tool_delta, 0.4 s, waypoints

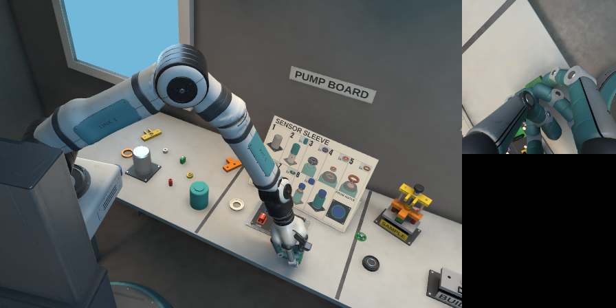R 251 955 631, 36 91 -19, -81 41 41, 17, tips 0 28 98, 19 -5 143, 6 -8 131, -5 -9 130, -19 -5 144. Base. Camera 1754, 4 67 74, 100 -6 0

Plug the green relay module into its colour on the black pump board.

R499508519500500500499t500500500i493501497m492499495r508499495l507501497 B500500500
